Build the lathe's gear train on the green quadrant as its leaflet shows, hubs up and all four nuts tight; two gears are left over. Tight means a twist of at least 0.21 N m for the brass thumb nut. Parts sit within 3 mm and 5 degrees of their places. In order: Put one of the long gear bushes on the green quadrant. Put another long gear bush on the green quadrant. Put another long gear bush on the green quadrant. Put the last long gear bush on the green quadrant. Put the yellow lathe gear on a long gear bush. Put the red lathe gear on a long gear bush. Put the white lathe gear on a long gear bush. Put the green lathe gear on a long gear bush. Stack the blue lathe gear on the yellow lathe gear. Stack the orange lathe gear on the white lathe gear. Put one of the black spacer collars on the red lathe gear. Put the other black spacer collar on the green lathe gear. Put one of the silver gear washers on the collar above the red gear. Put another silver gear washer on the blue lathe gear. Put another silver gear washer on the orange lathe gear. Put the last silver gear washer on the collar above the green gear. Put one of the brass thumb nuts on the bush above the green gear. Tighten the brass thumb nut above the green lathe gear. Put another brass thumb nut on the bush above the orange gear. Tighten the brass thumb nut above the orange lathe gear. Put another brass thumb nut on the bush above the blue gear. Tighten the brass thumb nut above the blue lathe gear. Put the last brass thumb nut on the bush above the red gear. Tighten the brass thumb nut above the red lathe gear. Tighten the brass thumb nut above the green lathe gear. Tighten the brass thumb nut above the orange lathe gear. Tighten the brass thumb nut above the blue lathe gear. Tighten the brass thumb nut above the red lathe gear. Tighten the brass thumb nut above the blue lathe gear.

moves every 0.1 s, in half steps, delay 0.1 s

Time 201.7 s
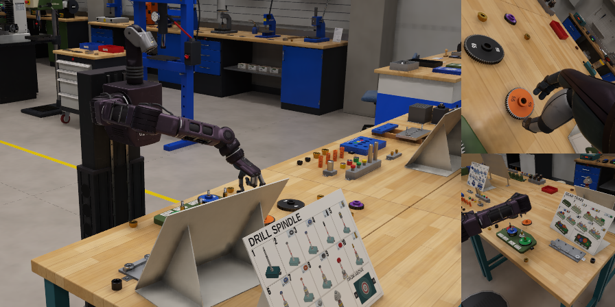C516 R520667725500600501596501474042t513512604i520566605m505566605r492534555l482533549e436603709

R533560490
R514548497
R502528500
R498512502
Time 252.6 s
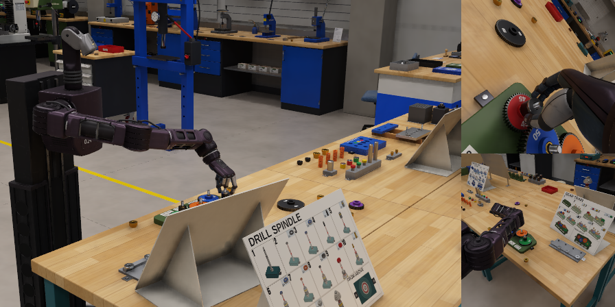C516 R496676748498600496589500453030t513517604i520560606m505560605r492536547l482535543e425618716

Ri500502499r500498505l501498503
Rr500500503l501499504
Rr500500502
Rr500500502
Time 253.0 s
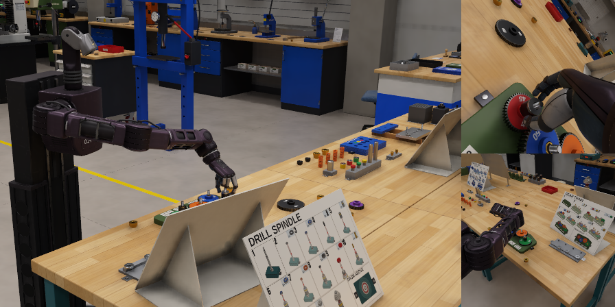C516 R496676748498600496589500453035t513515604i520563605m505563605r492533552l482533548e425618716

Rl500500501
Rr500500502l500500501
Rl500500501
R498490502
R498472502
R496450498t500497500i500504500m500504500
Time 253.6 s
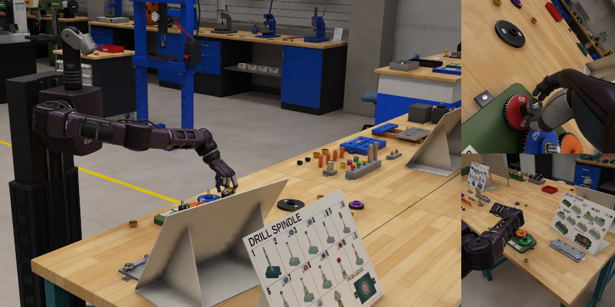C516 R496674748498600496589500453035t513515604i520563605m505563605r492533555l482533550e425618716

R494428490
R483424469500504500500m500503500
R469442438
R456470410500506500500
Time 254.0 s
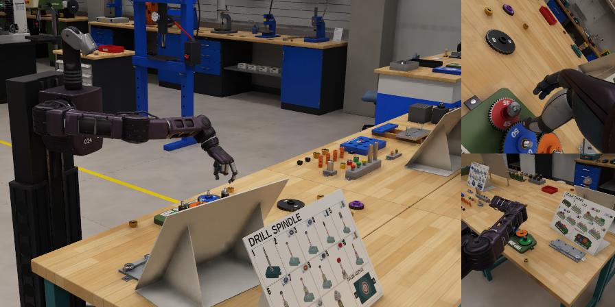C516 R494661744498600496588500452041t513513604i520567605m505567605r492533555l482533550e425611711

R451494397502506500500
R449506395502506500500
R447512393500506500500
R449512395500508500500
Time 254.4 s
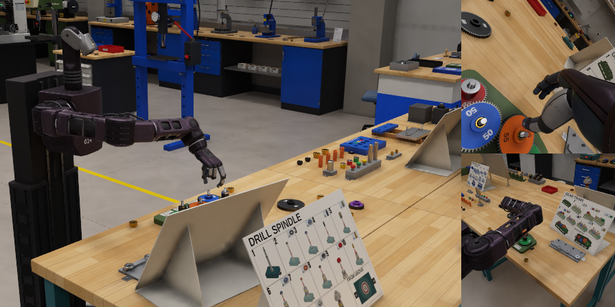C516 R485660723499600497586500449042t513512604i520567605m505567605r492533555l482533550e417607691

R449510397502508500500
R449510397502506500500
R449510397500506500500
R449510397500506502500
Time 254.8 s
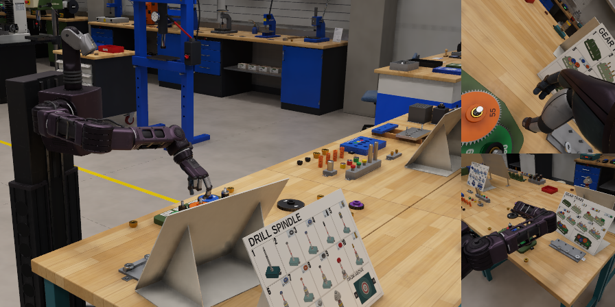C516 R474662701500600499584500445042t513512604i520567605m505567605r492533555l482533550e404608674

R451510399500506502500
R451510397500506500500
R451510397500508498500
R451512397
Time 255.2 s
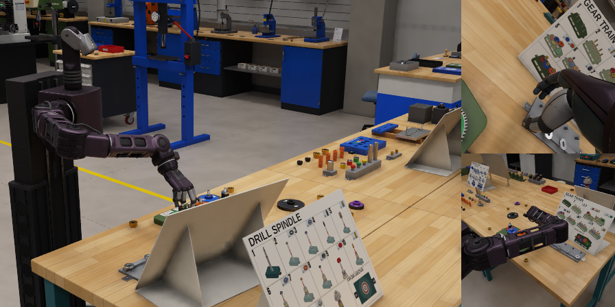C516 R464664680499600499581500441042t513512604i520567605m505567605r492533555l482533550e388609663

R451518399500506500500
R454532410502506500500
R463550428502506500500
R476556453500506500500
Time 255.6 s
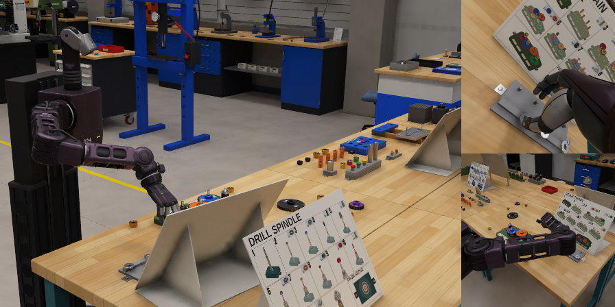C516 R455670660500600500578500438042t513512604i520567605m505567605r492533555l482533550e373611656

R489552477
R496536496e518464503
R500516502
hold
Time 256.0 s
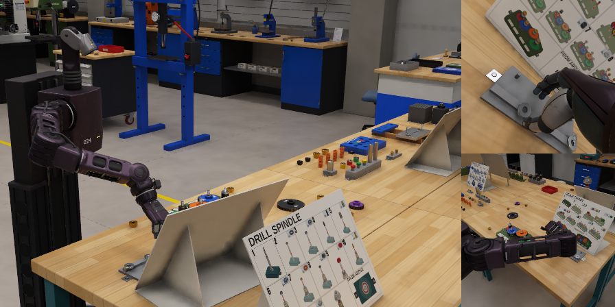C516 R453679655500600500577500437042t513512604i520567605m505567605r492533555l482533550e372612656

R498500502
hold
R500500502t500503500i500496500m500496500
R500512504t500505500i500498500m500498500
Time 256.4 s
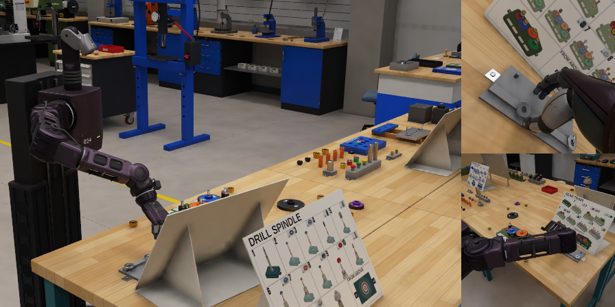C516 R452679655500600500577500436042t513513604i520567605m505567605r492533555l482533550e373609656

R500528504t500503500i500497500m500497500
R500532504t500504500e516498505
R500526502t500499500e512494505
R502516502t500499500e506498502
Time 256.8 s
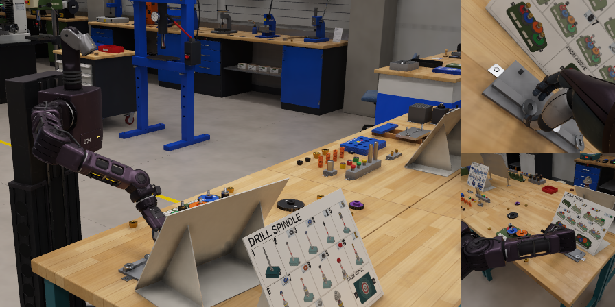C516 R453685655500600500577500436034t513517604i520563605m505563605r492533555l482533550e376610657

R498514502
hold
hold
R500498504t500504500i500496500m500496500
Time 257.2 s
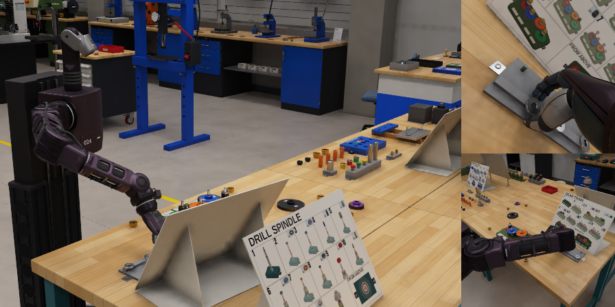C516 R453687655500600500577500436035t513516604i520563605m505563605r492533555l482533550e376610657

hold
Rt500504500i500496500m500495500
Rt500504500i500496500m500495500
Rt500504500i500496500m500495500
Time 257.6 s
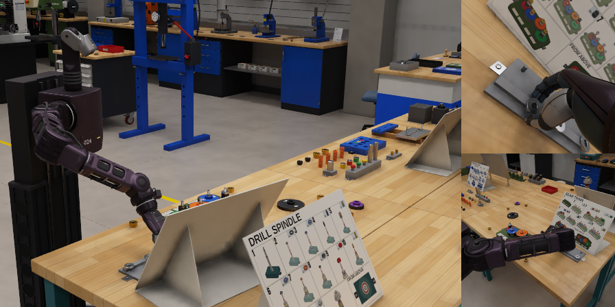C516 R453687655500600500577500436027t513519604i520559605m505559605r492533555l482533550e376610657

Rt500504500i500496500m500495500
Rt500501500i500501500m500499500
Rt500506499i499499500m500498499l500500499
Rt500510497i499497499m500497498r500500498l500500498
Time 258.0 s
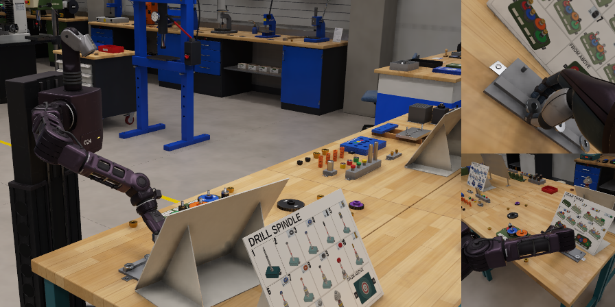C516 R453687655500600500577500436024t513520605i520557605m505556606r492533555l482533550e376610657

Rl501500498
Rt500509498i500495499m500495498r500500497l501500498
Rl501501498
Rr500500498
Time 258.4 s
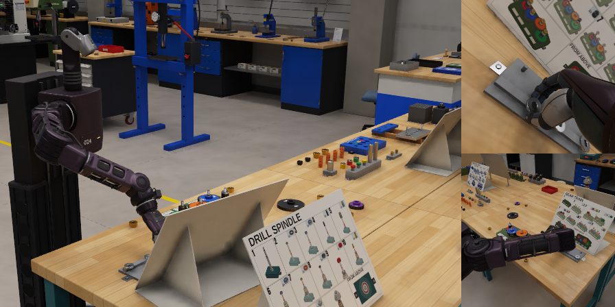C516 R453687655500600500577500436022t513522604i520557605m505556605r492533553l483533548e376610657

Rt501509498r500500498l500500498
hold
Ri499496499r500500498l500500498
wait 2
R500490504r500501498l500501499
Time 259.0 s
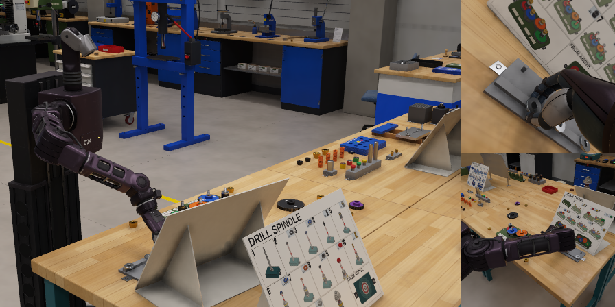C516 R453687655500600500577500436022t513522604i520557605m505556605r492533549l482534544e376610657

R500480504
R500468504500498498500
R502458506
R503440514500494500500
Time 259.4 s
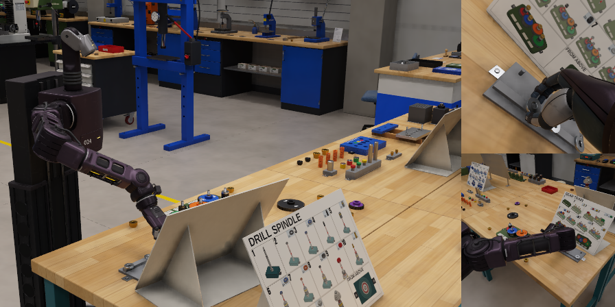C516 R453681655501600500578500437022t513522604i520557605m505556605r492534548l482534544e374608656

R509428528500490502500r499501499l500501499
R517430555500488500500
R526440579500488500500
R531462596500488500500
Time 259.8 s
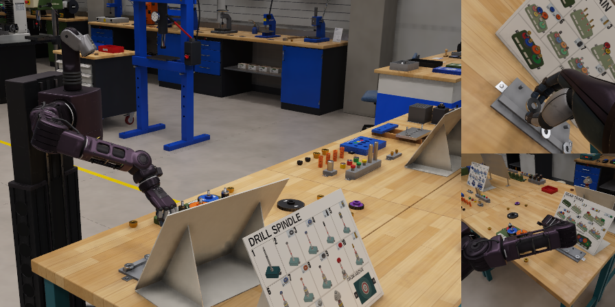C516 R455669663501600500582500442022t513522604i520557605m505556605r491535547l482535543e374603657

R533478602500488500500e553478525
R535488606500488500500e563486531
R535490606500486500500e566490537
R535494606500486500500
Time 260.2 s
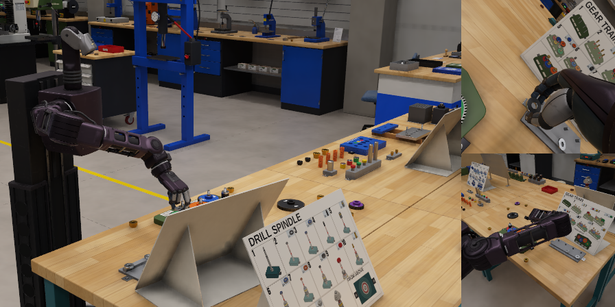C516 R463665683500600500586500449022t513522604i520557605m505556605r491535547l482535543e385599661

R535492606500486500500
R535490606500488500500
R535490606500488500500
R533492606500488500500
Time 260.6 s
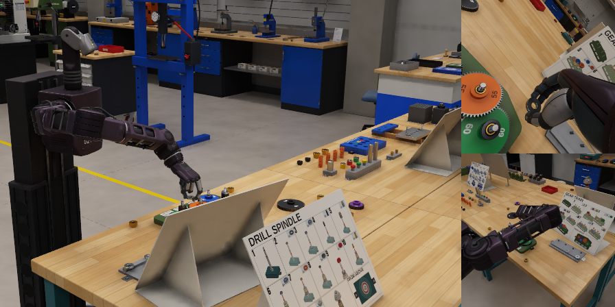C516 R470663705500600500591500458022t513522604i520557605m505556605r491535547l482535543e398598670

R533492606500486500500
R533492606500486498500
R533496604500488498500
R531504596500490500500
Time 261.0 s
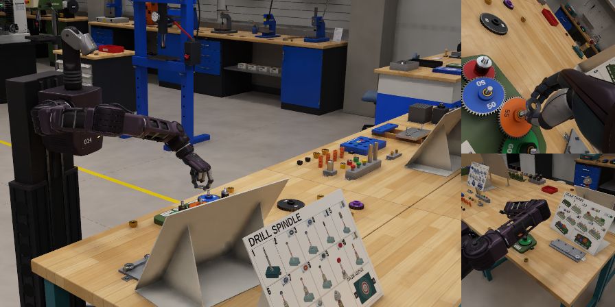C516 R477662726500600500594500466022t513522604i520557605m505556605r491535547l482535543e410598683

R526512581500490500500
R515522555500492500500
R507526526500494498500
R502518508
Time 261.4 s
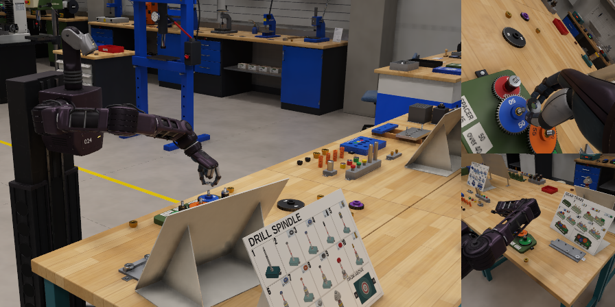C516 R482665740500600499596500472022t513522604i520557605m505556605r491535547l482535543e418601695

hold
hold
hold
R498504502
R496508502502500498500
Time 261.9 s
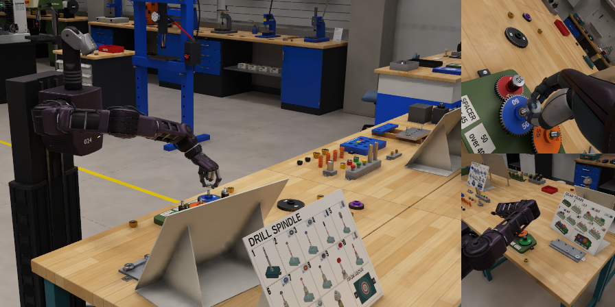C516 R482667740500600500596500473022t513522604i520557605m505556605r491535547l482535543e419602696

R494512502
R494512502
R496510502
R498506502
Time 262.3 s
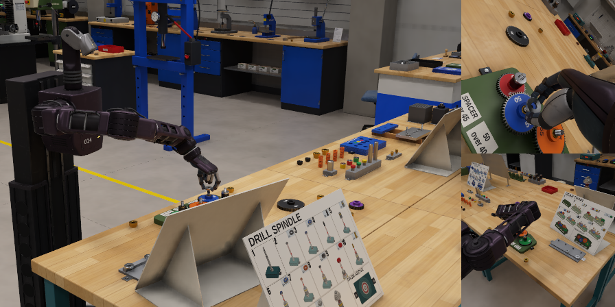C516 R482670740501600501596499473022t513522604i520557605m505556605r491535547l482535543e419604695

R500506502
R500506502
hold
hold
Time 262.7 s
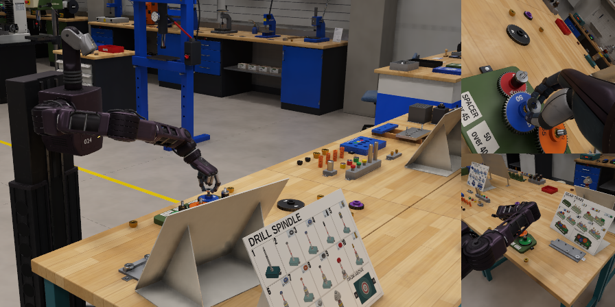C516 R482671740501600501596499473022t513522604i520557605m505556605r491535547l482535543e419605695

hold
R498500502
R498504502
R498508502
R500510502
R500510502
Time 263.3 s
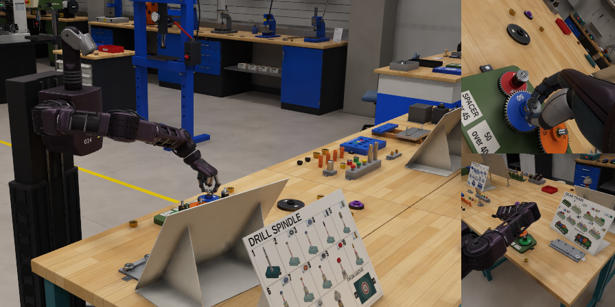C516 R482672740501600501596499473022t513522604i520557605m505556605r491535547l482535543e419606695

R498510502
R498510502
R498510502502500498500
R498508502
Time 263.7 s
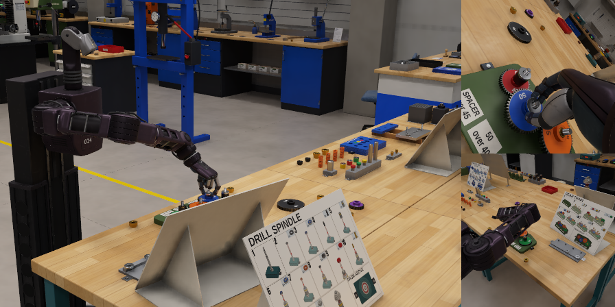C516 R482674740501600501596499473022t513522604i520557605m505556605r491535547l482535543e419607695

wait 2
Rt501507498m500497499r500501500
Rt500502500i500499500m500499500
Rt500499500i500501500m500501500r500499500
Rt500497500i500503500m500503500r500499500
Rt500495500i500505500m500505500
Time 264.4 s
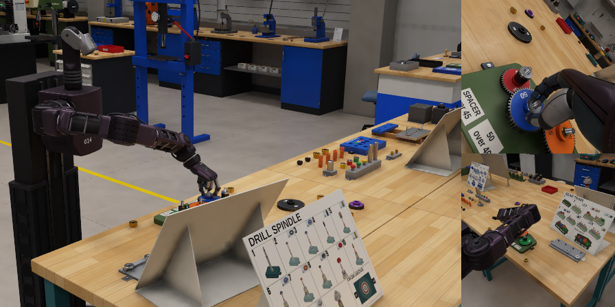C516 R482675740502600502596499473024t513520604i520558605m505557605r491535547l482535543e419608695

hold
Rm500503500r500500501l500500501
Rm500502500r500499503l501497503
Rr500499506l500499503
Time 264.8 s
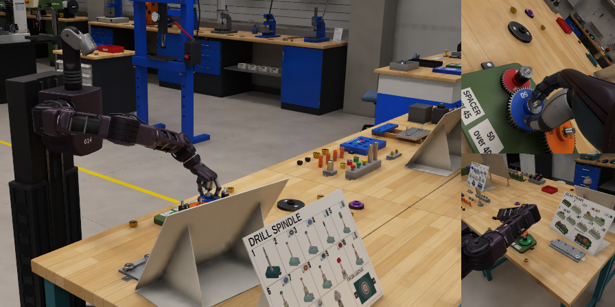C516 R482675740502600502596499473034t513516604i520562605m505562605r491534548l482535544e419608695

Rl500498505
hold
Rr500500502l501499503
Rr500500502
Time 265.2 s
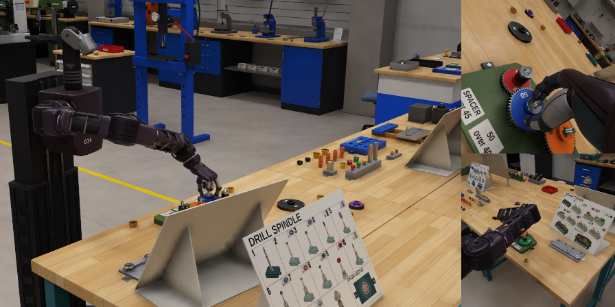C516 R482675740502600502596499473034t513516604i520562605m505563605r492533554l482533549e419608695

Rl501500501
R500490502l500500501
R500474502r500500501
R498452500498502500500t500496500i500504500m500504500
R496432496
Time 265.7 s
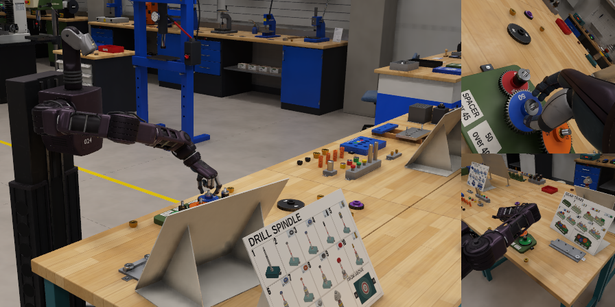C516 R482672740502600502596499473034t513516604i520563605m505563605r492533555l482533550e419607695

R487430475500506500500e483450477
R475444443500508502500e468454454
R466468416500510502500
R461488404500512502500
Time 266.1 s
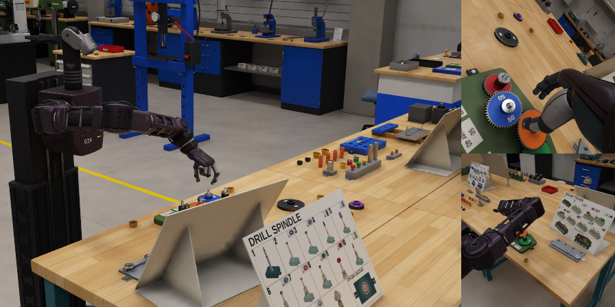C516 R479660732502600501595499469042t513512604i520566605m505567605r492533555l482533550e415597690

R459502400500512500500
R461508402498512500500
R461508402498512502500
R461508404500510502500
